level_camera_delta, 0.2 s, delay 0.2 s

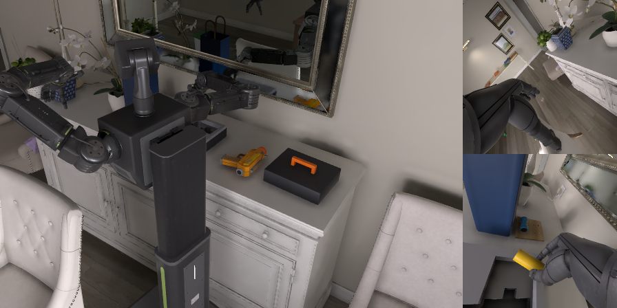R -173 1023 1868, -16 97 -21, -53 9 85, 8, tips 13 25 104, 13 55 105, 6 38 53, -9 35 47, -18 35 43. L -650 819 1498, 0 100 0, 78 0 -63, 81, tips 13 10 103, 18 -89 104, 3 -90 105, -11 -90 102, -24 -88 86. Base. Camera 2078, 2 57 82, 100 -4 0

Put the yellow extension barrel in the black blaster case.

R522504457507462503492t501514496i502486496m500500500r500500500l500500500 L500500500500500500500 B500500500
